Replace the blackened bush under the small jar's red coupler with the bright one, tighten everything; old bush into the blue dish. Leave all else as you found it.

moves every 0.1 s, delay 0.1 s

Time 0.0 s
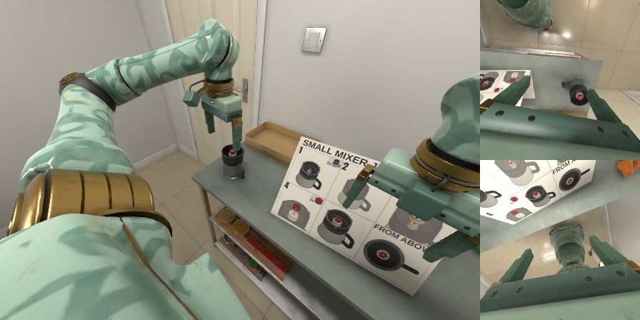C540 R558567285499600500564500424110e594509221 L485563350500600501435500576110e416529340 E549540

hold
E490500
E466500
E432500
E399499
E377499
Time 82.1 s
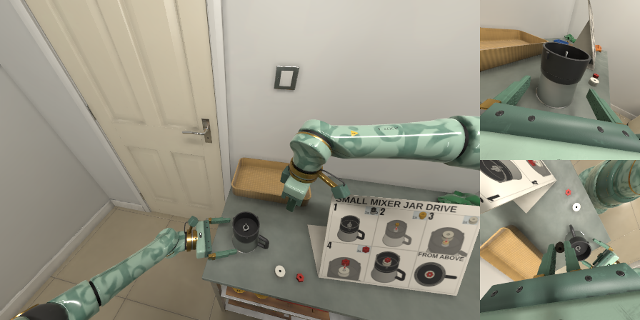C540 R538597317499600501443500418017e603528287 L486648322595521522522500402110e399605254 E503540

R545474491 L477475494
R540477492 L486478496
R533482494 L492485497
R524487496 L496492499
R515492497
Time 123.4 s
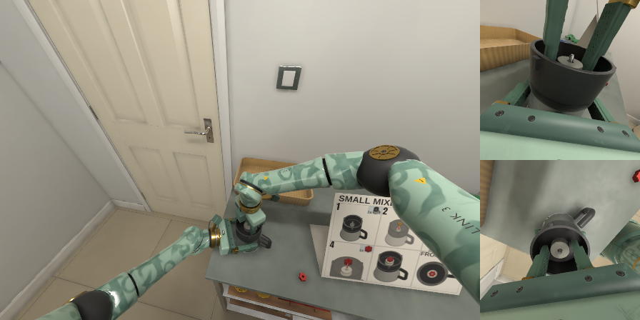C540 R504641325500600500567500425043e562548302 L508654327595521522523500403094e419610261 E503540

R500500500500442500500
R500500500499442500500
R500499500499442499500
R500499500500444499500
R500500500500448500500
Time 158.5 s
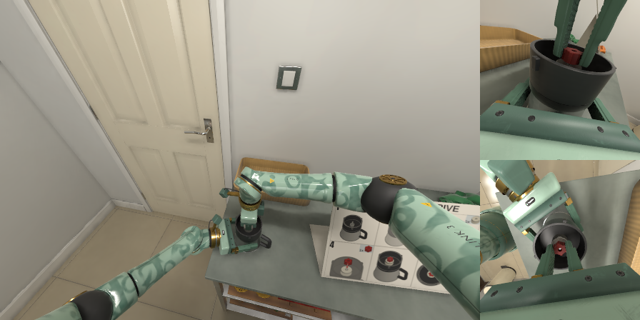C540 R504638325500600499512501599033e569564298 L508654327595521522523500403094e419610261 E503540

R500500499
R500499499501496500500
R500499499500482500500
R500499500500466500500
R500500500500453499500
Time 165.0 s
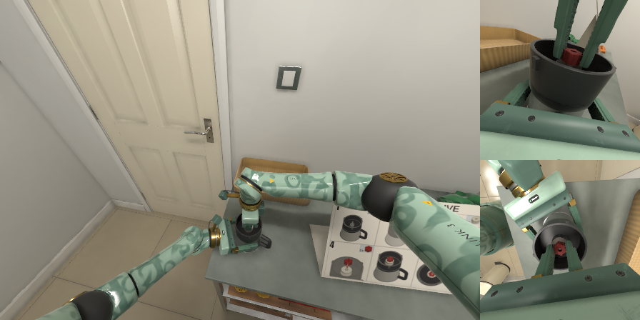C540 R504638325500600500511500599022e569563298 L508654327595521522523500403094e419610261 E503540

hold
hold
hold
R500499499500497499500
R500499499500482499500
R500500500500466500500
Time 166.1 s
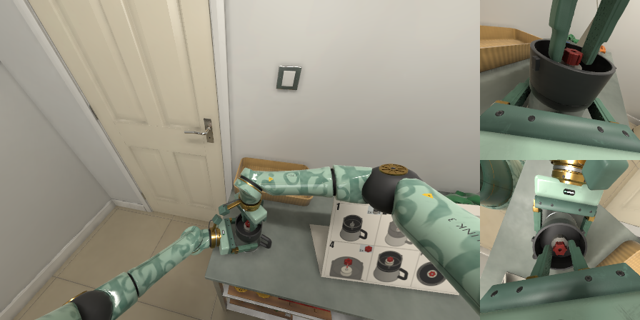C540 R504638325500600500419500559033e567557300 L508654327595521522523500403094e419610261 E503540

R500500500500442499500
R500500500500442500500
R500499500500443500500
R500499500499442500500
R500499500499442500500
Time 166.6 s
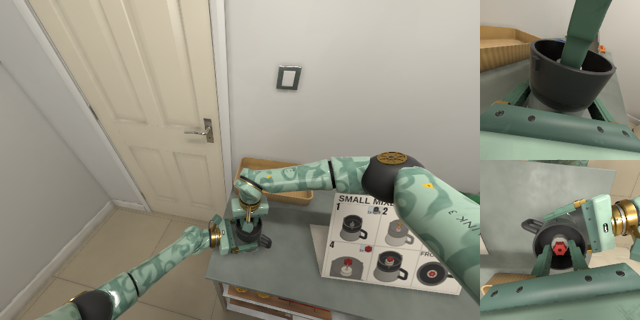C540 R504638325500600500405500470033e565551302 L508654327595521522523500403094e419610261 E503540

R500500499500443500500
R500500499500443500500
R500500500500442499500
R500499500500442499500
R500499500499442500500
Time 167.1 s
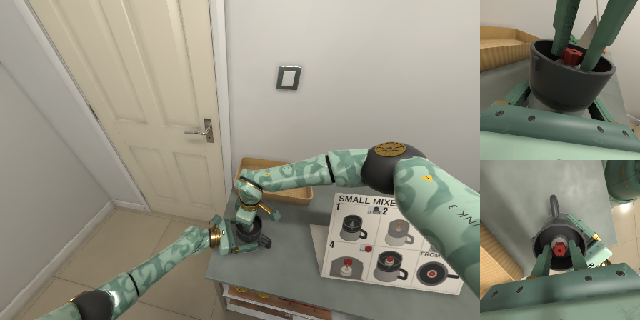C540 R504638325501600500489500401033e562546302 L508654327595521522523500403094e419610261 E503540

R500499500499442500500
R500500500499443500500
R500500499500443500500
R500499500500442499500
R500499500500442499500
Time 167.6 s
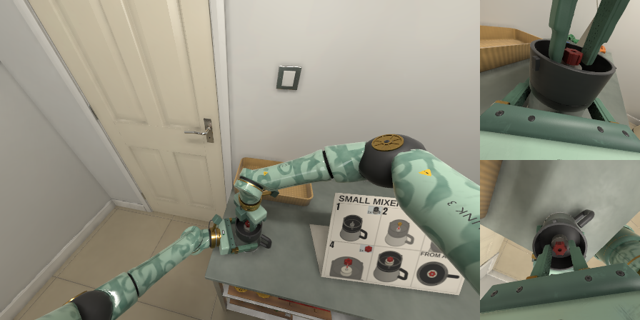C540 R504638325500600500573500432033e560542303 L508654327595521522523500403094e419610261 E503540

R500500500499442499500
R500500500499443500500
R500499500499448500500
R500499499500456500500
R500500499500473500500
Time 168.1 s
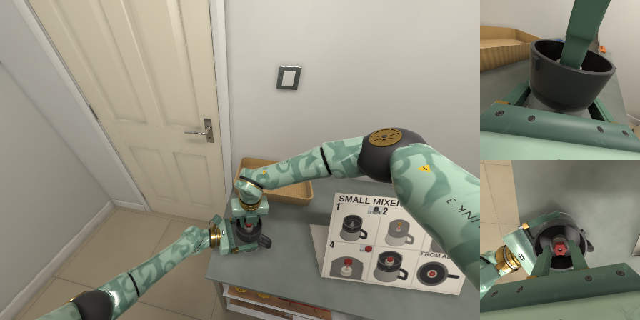C540 R504638325500600500595500531033e559540303 L508654327595521522523500403094e419610261 E503540

hold
hold
hold
R500499500500500500467
hold
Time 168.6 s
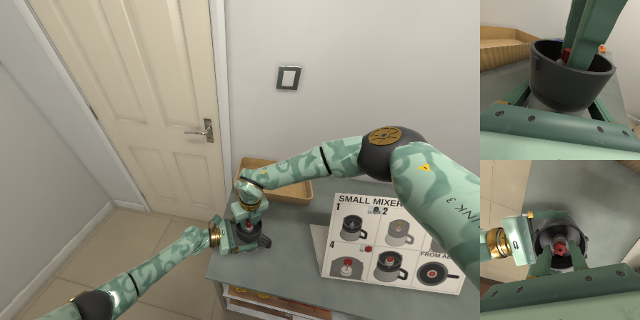C540 R504638325500600500592500540028e559540303 L508654327595521522523500403094e419610261 E503540

hold
hold
R500500500500510500500
R500500500500527500500
R500500500501542500500
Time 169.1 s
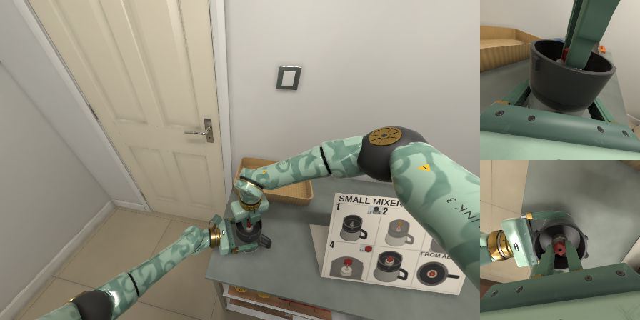C540 R504638325500600500597500524022e559540303 L508654327595521523523500403094e419610261 E503540

R500499500501551500500
R500499500500556500500
R500499500500558500500
R500499500501558500500
R500499500501557500500
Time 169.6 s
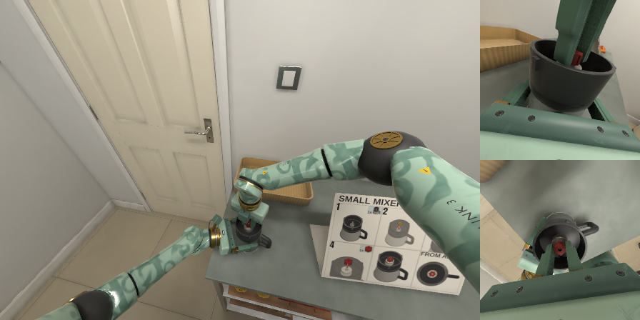C540 R504638325500600500565500424022e560543303 L508654327595521523523500403094e419610261 E503540

R501499500501557500500
R501499500501558500500
R501499500501558500500
R500499500501558500500
R500499499501558500500
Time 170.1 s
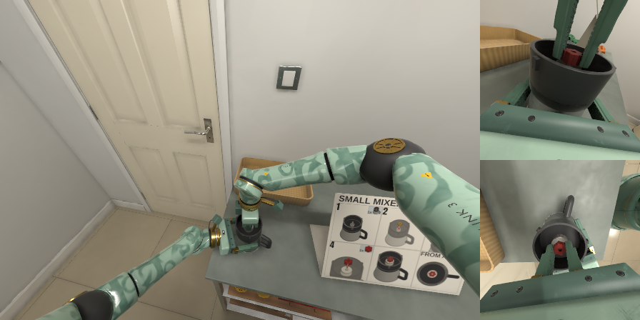C540 R504638325500600500467500405022e563546302 L508654327595520522523500403094e419610261 E503540

R500499499501558500500
R500499499501558500500
R500499499501558500500
R500499499500558500500
R500499499500557500500
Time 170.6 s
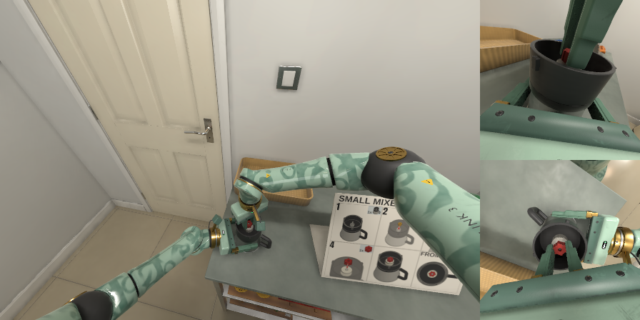C540 R504638325500600500404500471022e565551301 L508654327595520522523500403094e419610261 E503540

R500499500501558500500
R500499499501558500500
R500499499501558500500
R500499499501557500500
R500500500500558500500
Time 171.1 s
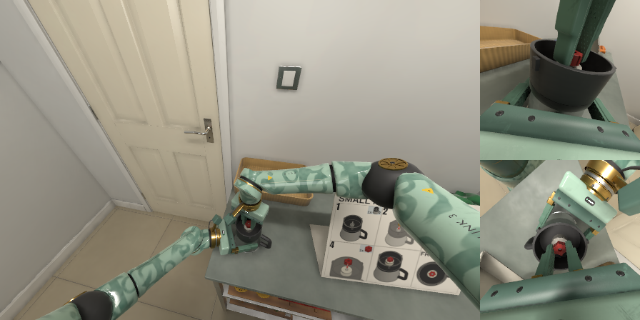C540 R504638325500600500427500568022e567557300 L508654327595520522523500403094e419610261 E503540

R500500500500558500500
R500500499501554500500
R500500499501549500500
R500500499500536500500
R500500500500518500500
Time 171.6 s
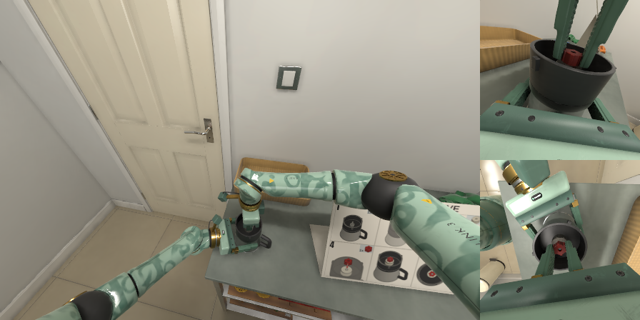C540 R504638325500600500508500600022e568563298 L508654327595521522523500403094e419610261 E503540

R500499500500505500511
hold
hold
R500500499
R500500499500490500500
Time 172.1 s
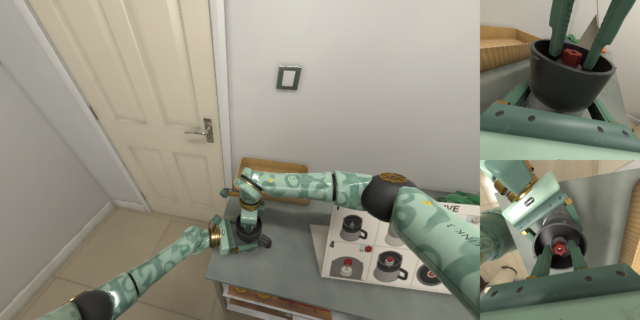C540 R504638325500600500512500599033e569563298 L508654327595521522523500403094e419610261 E503540

R500500499500473500500
R499499500500458499500
R499499500500448499500
R500500500500444500500
R501500500499443500500
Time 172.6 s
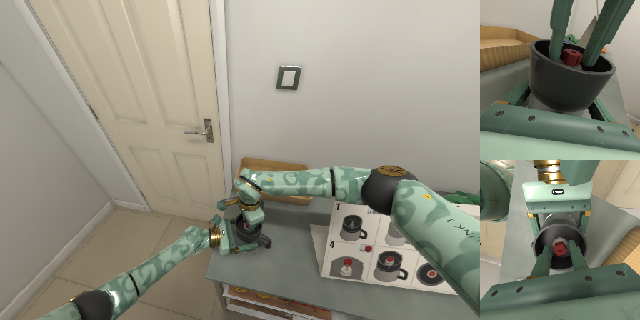C540 R504638325500600500434500575033e567558300 L508654327595521522523500403094e419610261 E503540

R501499500499442500500
R500499500500442500500
R500500500500443500500
R500500500500442499500
R500499500500442499500
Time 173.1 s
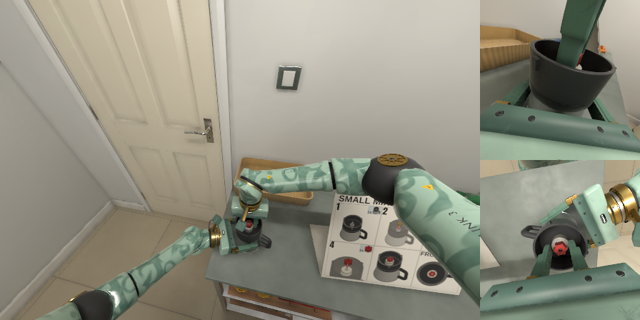C540 R504638325501600500402501480033e565552301 L508654327595521522523500403094e419610261 E503540

R500499500499442500500
R500500499499443500500
R500499500500442500500
R500499500500442500500
R500499500499442499500
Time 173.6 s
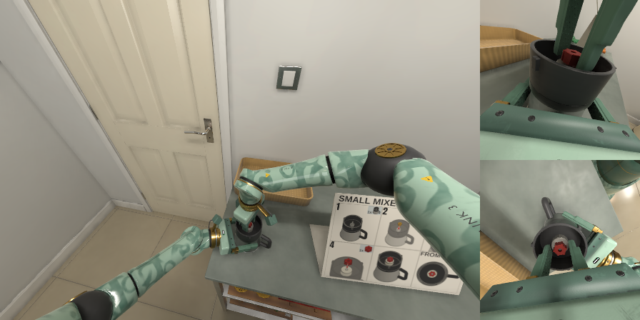C540 R504638325500600500459500409033e563547302 L508654327595521523523500403094e419610261 E503540

R500500499499443499500
R500500500500443500500
R500499500500442500500
R500499499499442500500
R500500499499442499500
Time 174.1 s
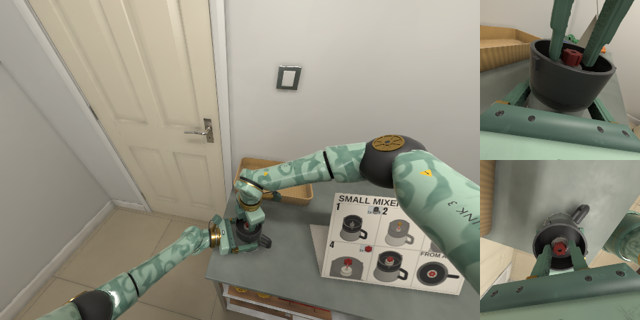C540 R504638325500600500558500419033e561543303 L508654327595521522523500403094e419610261 E503540

R500500500499442499500
R500500500499442500500
R500499500500442500500
R500499500500446500500
R500499500500451499500
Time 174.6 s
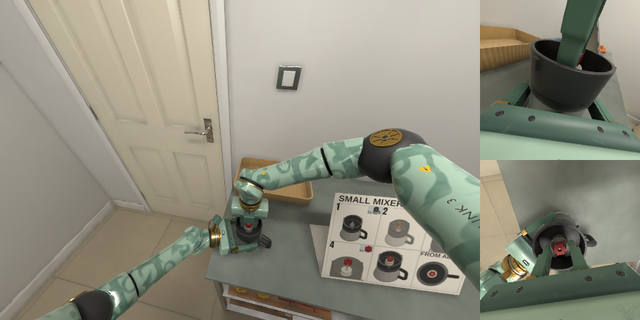C540 R504638325500600500599500517033e559540303 L508654327595521523523500403094e419610261 E503540

R500500500499464499500
R500500499499483500500
R500500500500496500500
hold
hold
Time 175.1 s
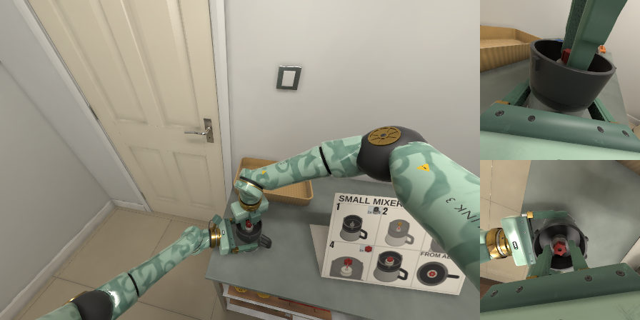C540 R504638325500600500592500539033e558540303 L508654327595521523523500403094e419610261 E503540

R500499499500500500467
hold
hold
hold
R500499500500507500500
R500499500500520500500
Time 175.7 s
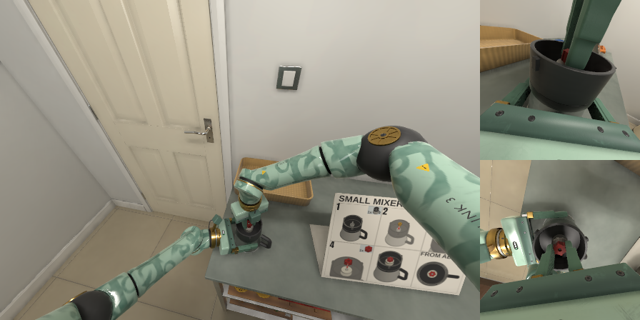C540 R504638325500600500592500539022e558540303 L508654327595521523523500403094e419610261 E503540

R500499500500536500500
R500499500501548501500
R500499500501555501500
R500499500501557501500
R500499500501558500500
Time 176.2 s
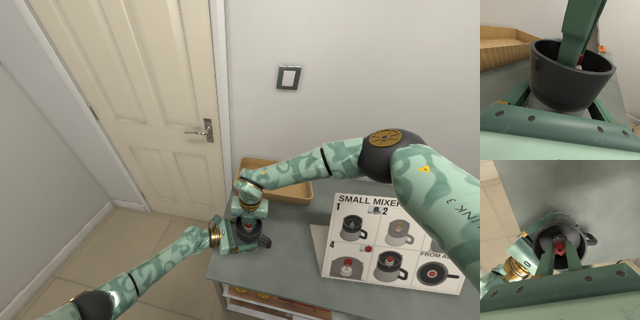C540 R504638325500600500589500455022e560542303 L508654327595520522523500403094e419610261 E503540

R500499500501558501500
R500499500501558501500
R500499500501557501500
R500499500501558500500
R500499500501558500500
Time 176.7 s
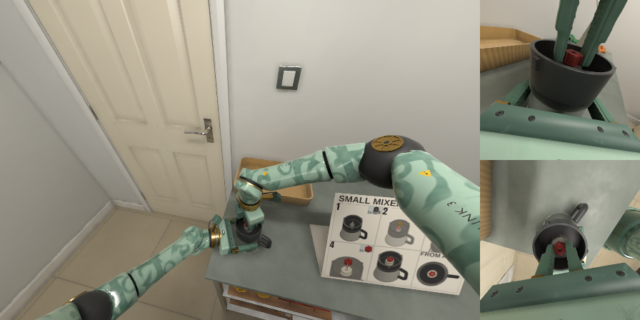C540 R504638325500600499505499400022e562545302 L508654327595520522523500403094e419610261 E503540

R500499500501558500500
R500499500501558500500
R500499499501558500500
R500499499501558500500
R500500499501557500500
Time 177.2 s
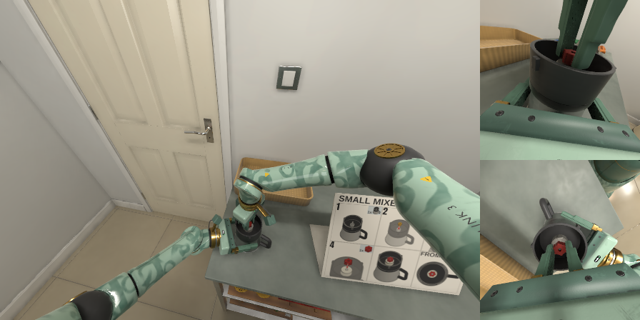C540 R504638325500600499416500446022e564550302 L508654327595520522523500403094e419610261 E503540

R500500500501557500500
R500500499501558500500
R500500499501558500500
R500500499501558500500
R500500499500558500500
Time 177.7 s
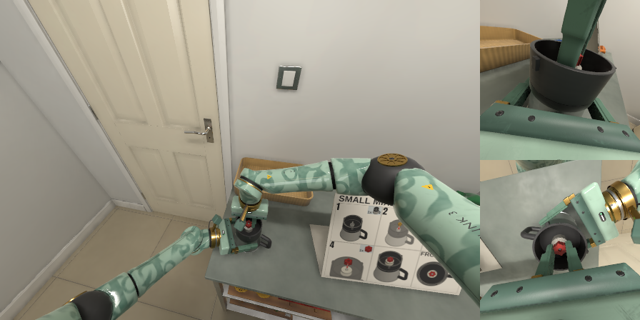C540 R504638325500600500411500545022e567555301 L508654327595520522523500403094e419610261 E503540

R500500499500553500500
R500500500500544500500
R500500500500531500500
R500500500500516500500
hold
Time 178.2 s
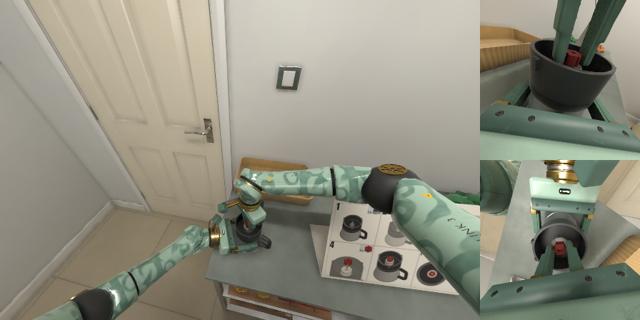C540 R504638325500600500455500589024e568559300 L508654326596521521522500402094e419610262 E503540

hold
R500500500500501500518
hold
hold
hold
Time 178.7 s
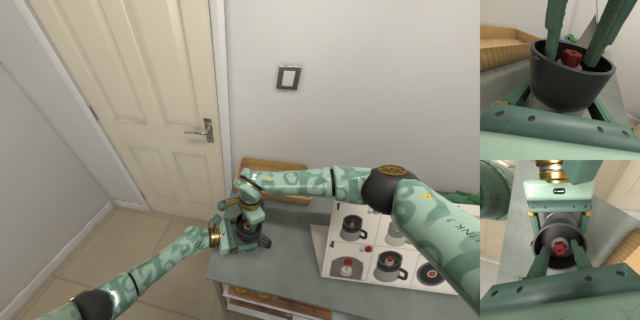C540 R504638325500600500458500591042e567559299 L508654327595521522523500403094e419610261 E503540

R500498500500498500500 L500500500500500500516
R500490500500491500500
R500480499500483500500
R501472499500476500500
R504468497500471500500 L498499499
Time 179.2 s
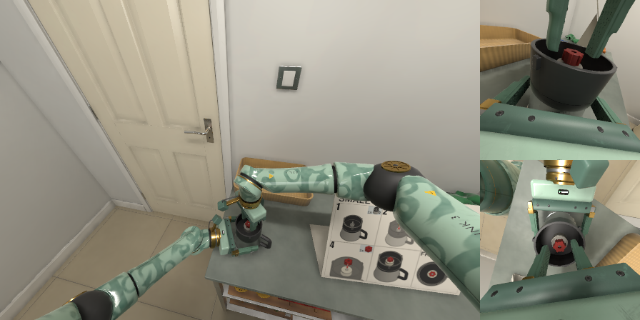C540 R504631325500600500439500579042e569553301 L508654327595521522523500403110e419610261 E503540

R512468493500466500500 L489497497
R522472488500463500511 L478495494
R531479483499461499500 L469492491
R536486481499461499511 L464491490
R534491482499465500500 L462488490500500500500
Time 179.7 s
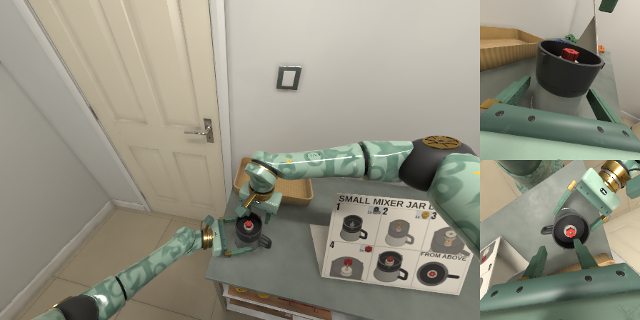C540 R514619319500600500405500531064e582540298 L498651324595521523523500403110e408608257 E503540

R529494484499471500511 L464485491
R520496489500479499500 L470479492
R512498493500487499500 L477475494
R506499497 L485478496
L492485497e486490500
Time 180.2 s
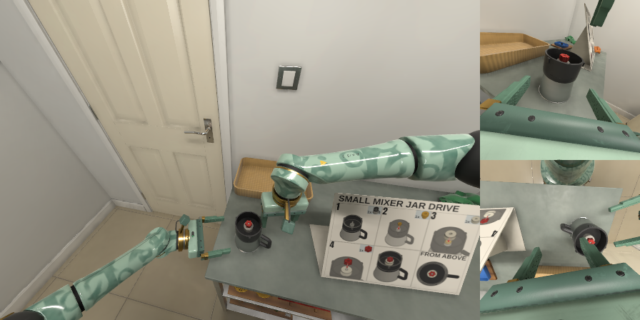C540 R525616313500600501400500491075e591536295 L482642321595521523523500403110e393602252 E503540

L497493498
hold
L500499500
R500499499
hold
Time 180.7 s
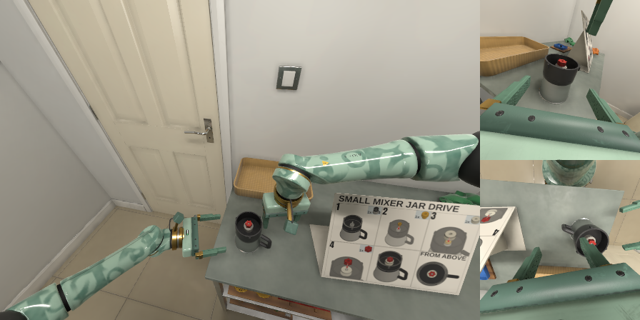C540 R526617313500600500400500491075e591536295 L481639320595521523523500403110e391600252 E503540

hold
hold
hold
hold
hold
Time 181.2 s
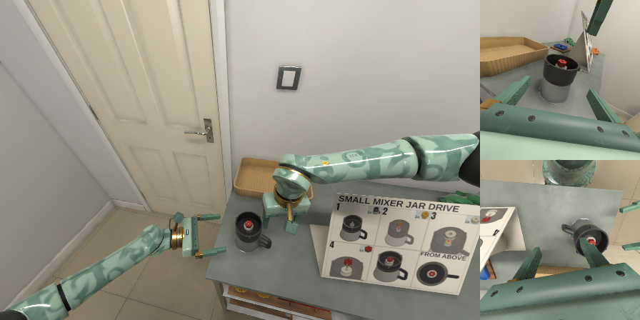C540 R526616313500600500400500491075e591536295 L481639320595521523523500403110e391600252 E503540

done
